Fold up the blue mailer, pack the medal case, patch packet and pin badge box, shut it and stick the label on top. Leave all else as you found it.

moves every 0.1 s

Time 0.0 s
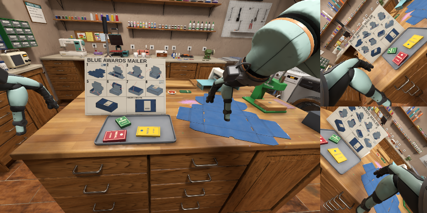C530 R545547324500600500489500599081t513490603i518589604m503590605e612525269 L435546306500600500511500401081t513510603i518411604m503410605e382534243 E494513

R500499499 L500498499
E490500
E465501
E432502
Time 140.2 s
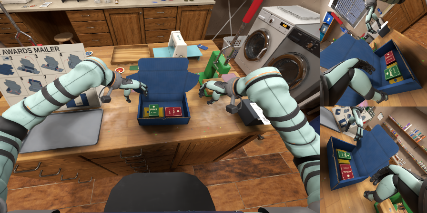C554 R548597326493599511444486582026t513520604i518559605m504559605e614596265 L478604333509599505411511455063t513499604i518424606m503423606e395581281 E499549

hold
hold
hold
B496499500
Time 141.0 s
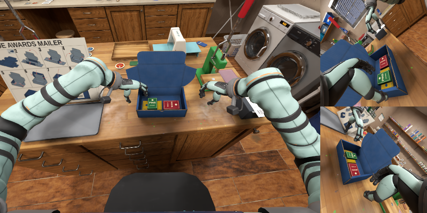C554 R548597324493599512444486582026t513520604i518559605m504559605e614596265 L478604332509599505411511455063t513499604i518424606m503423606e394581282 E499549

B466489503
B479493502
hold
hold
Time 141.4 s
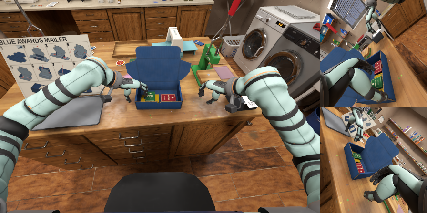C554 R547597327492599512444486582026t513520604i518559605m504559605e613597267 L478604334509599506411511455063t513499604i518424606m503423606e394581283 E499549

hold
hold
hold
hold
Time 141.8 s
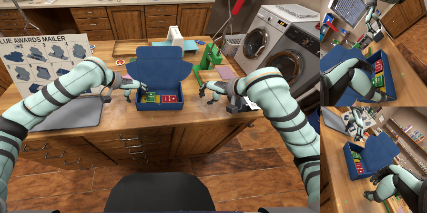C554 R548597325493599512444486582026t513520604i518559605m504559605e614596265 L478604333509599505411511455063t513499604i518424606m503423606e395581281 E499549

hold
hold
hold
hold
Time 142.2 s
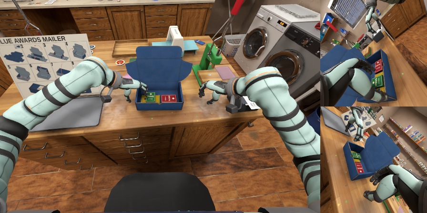C554 R548598326493599511444487582026t513520604i518559605m504559605e614596264 L478604333509599505411511455063t513499604i518424606m503423606e395581281 E499549

E501495
E502481
E503469
E502472
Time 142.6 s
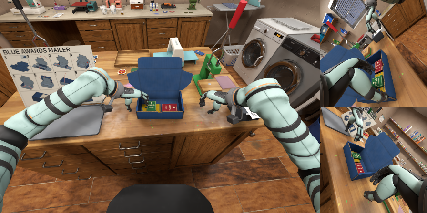C549 R549599325493599512445486582026t513520604i518559605m504559605e614598263 L479606332509599505411511456063t513499604i518424606m503423606e395583281 E500544

hold
hold
hold
hold
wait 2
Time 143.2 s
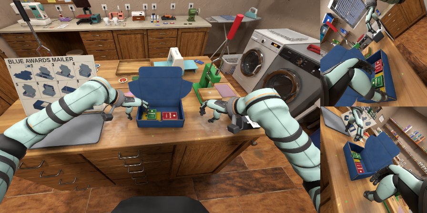C547 R549600324493599512445486583026t513520604i518559605m504559605e614599262 L479607332509599505411511456063t513499604i518424606m503423606e395584281 E500542

R488486511502506501500 L497500504t500497501m500501500
R475473523503511501500 L494502509t500492501i500505500m500507500
R470469528504512501500 L493503511t500487500i500510500m500512500
R470469528504513501500e470483543 L493503510t500490500i500510500m500512500
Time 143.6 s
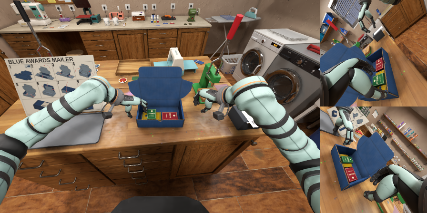C547 R540592333493599516456483588026t513520604i518559605m504559605e607593276 L477608335509599505411511456051t513492605i517428606m503429606e396584281 E500542

R471468527505513501500e466482540 L493502509500501500500t500492500i500510500m500512500
R471468526505513502500 L493502509t500492500i500507500m500506500
R471469525505513502500 L494501509t500497500i500506500m500505500
R471469526505513501500 L494502510t500496500i500505500
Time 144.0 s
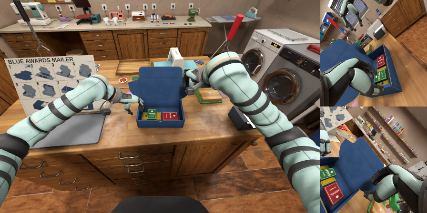C547 R528579345495597523475477594026t513520604i518559605m504559605e593584293 L474610340509599505410511457031t513483605i517438606m503440606e397584281 E500542

R471468527505513501500 L494502510t500498499i500504499m500503499
R471469527505513502500 L494502510t500492498i500506499m500503499
R469473528504512502500 L494503510500500500500t500498500i501500500m501500500
R468479529504510501500 L495505508i500499500m500499500
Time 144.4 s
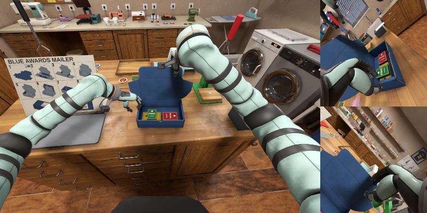C547 R514566358499596528494472596026t513520604i518559605m504559605e575572303 L472611345510599504410510457022t513478604i518444605m503443605e398584282 E500542

R467490531 L496507506
R469502530502502500500 L497509504
R482512519 L499510502
R495518507 L501511500
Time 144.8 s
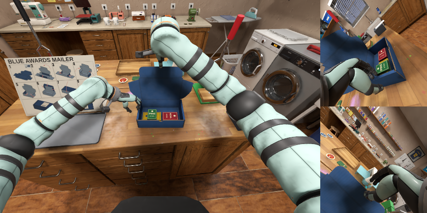C547 R502567370501595530500470595026t513520604i518559605m504559605e562566305 L470616347510599504410511457026t513480605i517442605m503442605e399587281 E500542

R501521502 L502510498
R502519502 L502508498
R501511501 L501504499
hold
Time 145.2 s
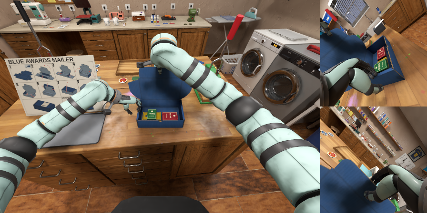C547 R502575372500595531500469595026t513520604i518559605m504559605e562571305 L470619348510599505410511457025t513480605i517442605m503442605e399588281 E500542

L500504499i501499501
R501499500
hold
hold
hold
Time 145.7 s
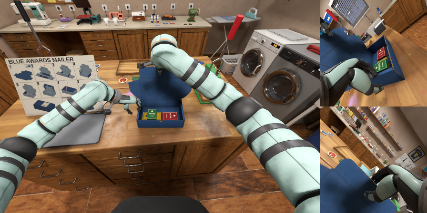C547 R502575372500595531499469595026t513520604i518559605m504559605e563571305 L470619348511599505411512457025t513480605i518442605m503442605e400589281 E500542

R502498500
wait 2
Li500498501
hold
Rt500505500i500495500m500496500
hold
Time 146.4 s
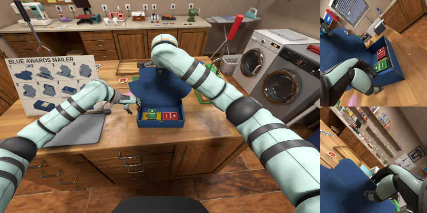C547 R502575372500595531499469595025t513521604i518558605m504558605e563571305 L470619348511599505411512457026t513480605i517442605m503442605e400589281 E500542

Ri500495500m500496500 Li501498501
Rt500504500i500495500m500495500
Rt500504500i500495500
Rt500504500i500495500m500495500
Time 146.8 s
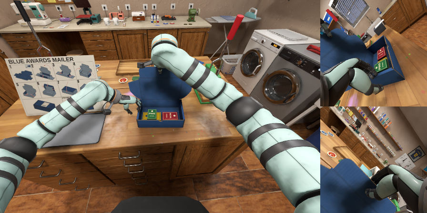C547 R502575372500595531499469595013t513526604i518551605m504552605e563571305 L470619348511599505411512457026t513480605i518442605m503442605e400589281 E500542

R501499499t500504500i500495500m500495500
Rt499504500i500495500m500495500
Rt499504500i500494500m500495500
Rt500504500i500494500m500495500 Li500497501
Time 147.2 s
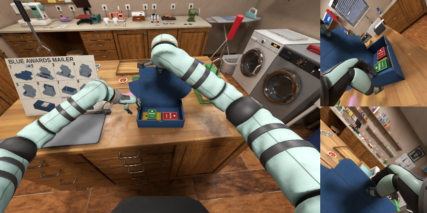C547 R502575372500595531499469595003t513531605i518546606m504547605e563571305 L470619348511599505411512457026t513480605i518442605m503442605e400589281 E500542

Rt500505500m500495500
Rt501505498i500495498m500499499
Rt502516494i499489495m500497498
Rt503526487i498484492m500495496 Li501497501
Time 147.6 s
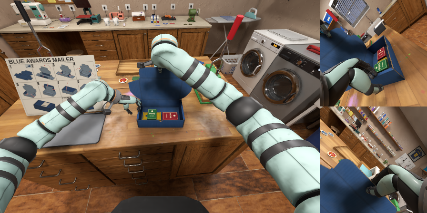C547 R502575372500595531499469595000t512530605i518542605m504543605e563571305 L470619348511599505411512457026t513480605i517442605m503442605e400589281 E500542

R501499499504500500500t504529485i498484491m500494496
R501500497511499500500t504529486i498484492m501493497
R500500495516499501500m501492496
R500500493518500501500t503526487i497482491
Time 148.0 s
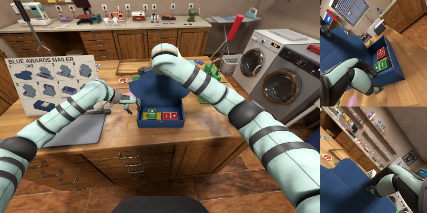C547 R502575372500590544499456590000t513533604i518543606m504544605e566574304 L470619348511599505411512457026t513480605i518442605m503442605e400589281 E500542

R501501492518500500500
R500502492519499500500e514510495
R500503492519499500500e513510495
R501504491519500500500e511512494
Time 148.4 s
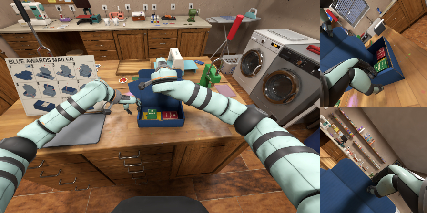C547 R502576369499574567499433574000t513532604i519543606m503543605e572580301 L470619348511599505411512457026t513480605i518441606m503442605e400589281 E500542

R501505491519500500500e509512494
R501506491519500500500e508511494
R501508492519500500500e507511494
R501509493519500500500e505511494
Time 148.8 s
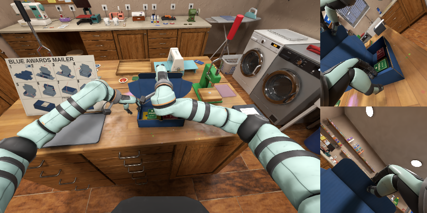C547 R502577365499553585500415553000t513533604i519543606m503543605e575585299 L470619348511599505411512457026t513480605i518441606m503442605e400589282 E500542

R501510493519500500500e503511494
R501512494518500500500e501511494
R501516494517500500500e499512494
R501521494515500500500
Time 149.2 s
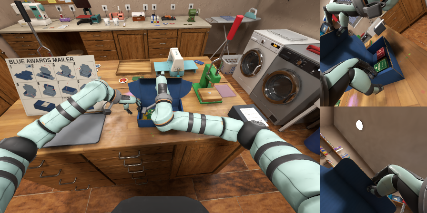C547 R502581362499528596500404528000t513534604i519543606m503544605e576590297 L470619348511599505411512457026t513480605i518441606m503442605e400589282 E500542

R501525498512500500500t503525488i497481490m501490494 Li500499500
R500527502512500500500
R500521504509500499500
R501511503
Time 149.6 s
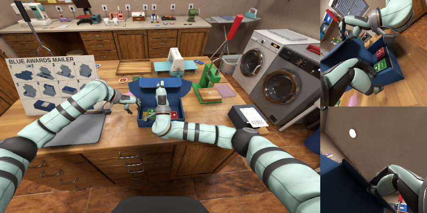C547 R502589362499510599500401510000t513533604i518544606m504545604e572595294 L470619348511599505411512457026t513480605i517441605m503442605e399589282 E500542

hold
hold
R501505501498500500500t502513495i499489496m500494498 Lt500502500i501497501m500498501
Rt500499500i500499500m500499500
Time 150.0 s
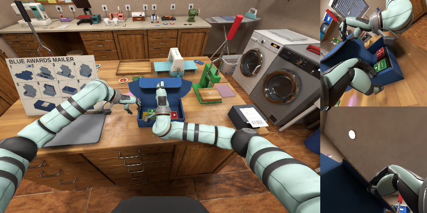C547 R502590362499509600500400509000t513533604i518544606m504545605e573595294 L470619348511599505411512457027t513480605i517441605m503441605e400589282 E500542

R500504502i500501500m500501500 Lm500498500
Rt500498500i500501499m500501499
Rt500498500i500503500m500502499
Rt500497500i500502499m500502499 Li501496501
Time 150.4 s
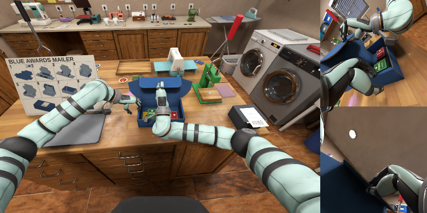C547 R502590362499510600500400510004t513531605i518547607m504548605e572596293 L470619348511599505411512457029t513481605i518441605m503440605e400589282 E500542

Rt500492500i500509499m500509500
Rt500488500i500516498m500513501
Ri499517494m500512501 Li501495500
Ri499514494m499509500
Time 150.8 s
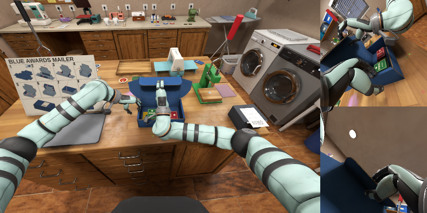C547 R502590362499510599500401510027t513521605i518561605m504561605e573596293 L470619348511599505411512457029t513481605i518440605m503439605e400589282 E500542

Ri499509496m499504500
Ri500499502
R502495499i501493504
R502486496m500497499 Li500496502
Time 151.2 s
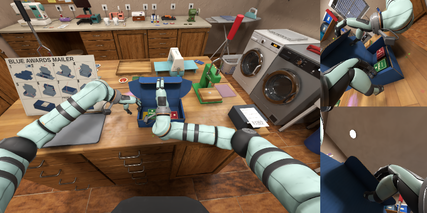C547 R502590362499511599499401511036t513518605i517567604m503566606e573595293 L470619348511599505410512457030t513481605i518439604m503440605e400589281 E500542

R502481493i500494501m500496499e505493504
R502481490i500495500e505493504
R501483487m500497500 L500496499499498501500
R501485484i500499500 L499483500498493500500i500495501
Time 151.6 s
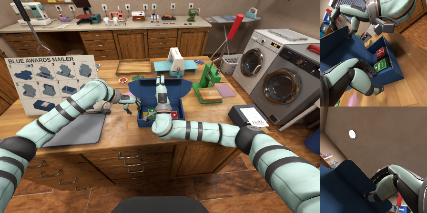C547 R502582357499511599499401511031t513518605i518560605m503562605e575593294 L470618348510599504411511456031t513481605i518438606m503439605e399588281 E500542

R506490484498499504500 L498475501497489498500i500499500
R516495485494497509500i500501500 L496479499495485497500i500503499
R523498487492496512500 L495485499495483496500
R525500489491495513500e524504488 L495488500495483496500
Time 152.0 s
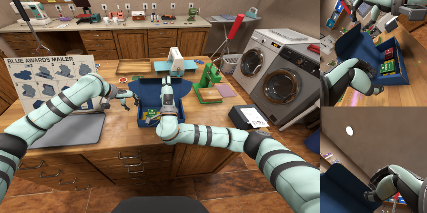C547 R508580351493519598510402520030t513518605i518560605m503561605e582596290 L468610348514599501423512437030t513482605i518438606m503439605e396583280 E500542

R525500491490495513500e524502488 L495490500495484496500
R524501493490496513500e523503487 L495491501495483496500
R524502496490496513500 L495492500495483496500
R524501498490496513500 L494492500496483496500
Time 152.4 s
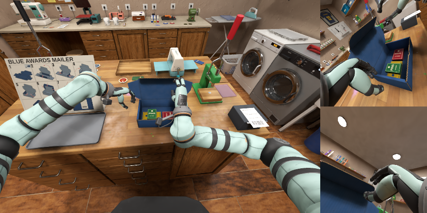C547 R518582348481532593527411536030t513518605i518561605m503561605e593597284 L466606348521598497443510418030t513482605i518439605m503439605e393581279 E500542

R524501500490495513500 L495491500496483496500
R523502502490495513500 L495491500495484495500e498500499
R523502504490496513500e522492489 L494492501495484494500
R523502505490496513500e523489489 L494492502496484494500
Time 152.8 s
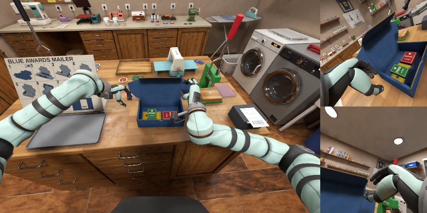C547 R528583349467541585540425552030t513518605i518561605m503561605e603595279 L463603349530595497466507406030t513482605i518439605m503439605e391580278 E500542

R523502505490496513500e523488488 L495491502497484493500
R523503505490495513500e523488488 L495492502497485492500
R522502506490495513500e522485488 L495492504498485490500
R521502507490496513500 L495493505499486489500
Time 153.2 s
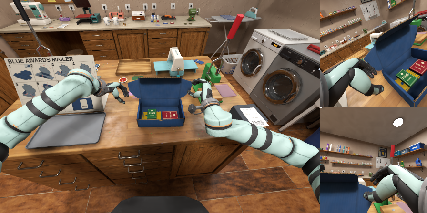C547 R537585352452545575549443566030t513518605i518561605m503561605e614589273 L461600351542591501491505401030t513482605i518439605m503439605e389580276 E500542

R519503508490496512500 L495492505500487489500
R516504510490495512500 L495493506501487488500
R513503512489495513500 L495494507502488487500
R511503514489495513500 L496495508502489486500
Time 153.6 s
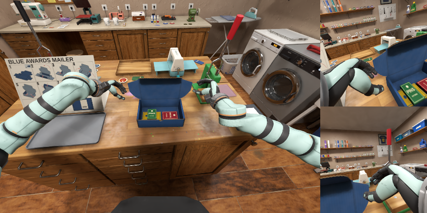C547 R544587357437546563553466578030t513518605i518561605m503561605e620583270 L459597355557581511511506401030t513482605i518439605m503439605e388583273 E500542

R509504515490495513500 L496495508503489485500
R508504516490496513500e503487504 L497494508504489485500
R507504516490496512500 L497494508504490486500
R506504516490495512500 L497495508504490486500
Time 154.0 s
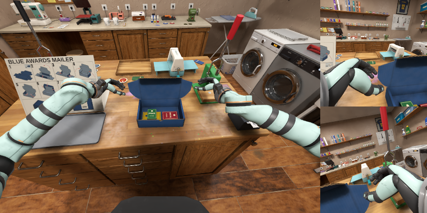C547 R547590364425541551552489585030t513518605i518561605m503561605e621578271 L458594359571566525529506404030t513482605i518439605m503439605e390590270 E500542

R505502512492496510500 L497495508504490485500
R503500505 L497494509504490485500
L497494508504489485500
R500499498500500500500 L498495508504489485500
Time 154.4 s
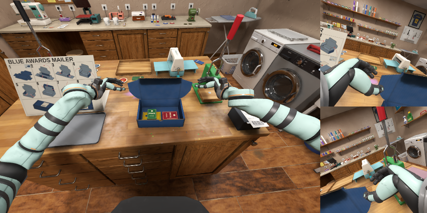C547 R548591367419538546549500587030t513518605i518561605m503561605e621575272 L457592364579547540544503410030t513482605i518439605m503439605e395600267 E500542

L499496506503492489500
hold
L499499499500499499500
L499499499
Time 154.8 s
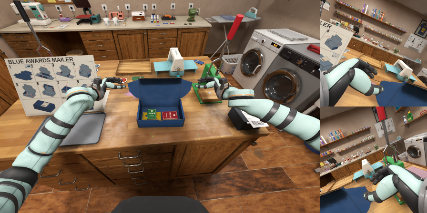C547 R548591367419537545549500587030t513518605i518561605m503561605e621575272 L456591366580538547551500414030t513482605i518439605m503439605e399604266 E500542

hold
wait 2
R499498498
R498498498
hold
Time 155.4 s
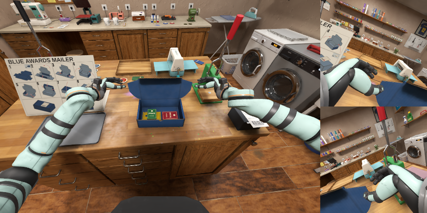C547 R547591367419537545549500587030t513518605i518561605m503561605e621575272 L456591366580538547551500414030t513482605i518439605m503439605e399604266 E500542

hold
R500499499
R498500500t500503500i500497500m500498500 L502499499t500497500i500503500m500502500
R489504506500499500500t500504499i500498499m500499500 L512503503501499500500t500496499m500501500
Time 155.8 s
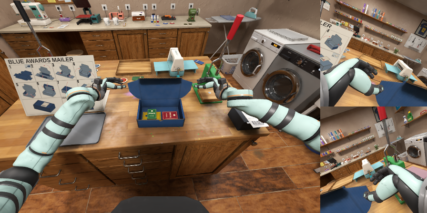C547 R546591368419537545549500587028t513519605i518559605m503560605e621576273 L457591367580538547551500414028t513480605i518440605m503440605e399604266 E500542

R481508512t501512497i500493498m500497499 L521507507501498500500t501490498i499506499m500503500
R480508512500499500500t500501500i500501500m500500501 L520508508500498500500t500498500i500501500m500501500
R484506508t500507499i500496500m500498500 L515506507t500502500m500501500
R491502503t499495502i500502502m500499501 L508502503i500499500
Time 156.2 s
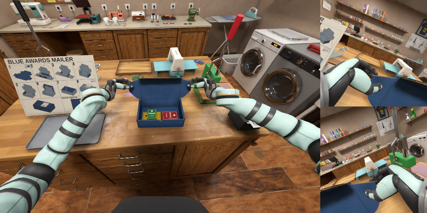C547 R539595372418537544547500588019t513526603i518556605m503559605e614580278 L465595370579538549553500415023t513477604i518442605m503442605e408608269 E500542

Rt500503500i500498500m500498500 L503499499
Rt500495501i500502500m500499500
Ri500501500
Rt500501500i500498500m500497500 Lt500498500i500502500m500502500
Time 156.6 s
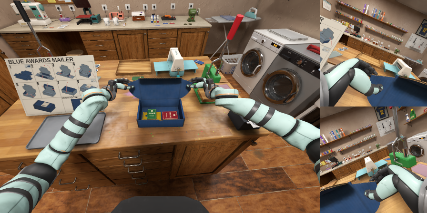C547 R538595372418537544548500588023t513522604i518557605m503557605e614581279 L466595370579537549553500415025t513479604i518443605m503442605e408609270 E500542

Rt500504500i500496500m500495500 Lt500496500i500504500m500505500
Rt500505500i500495500
Rt500504500i500496500m500495500 Lt500496500i500504500m500505500
Rt500504500i500496500m500495500 Li500504500m500505500
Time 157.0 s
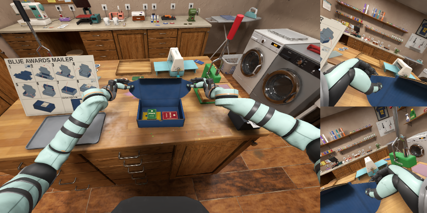C547 R538595372418537544548500588012t513527604i518552605m503552605e614581278 L466595370579537549553500415015t513475604i518447605m503447605e408608270 E500542

Rt500504500i500495500m500495500 Lt500497500i500504500m500505500
Rt500504500i500495500m500495500 Lt500497500i500504500m500505500
Rt500504500i500495500m500494500 Lt500497500i500504500m500505500
Rt500504500i500495500m500499500 Lt500497500i500504500m500505500
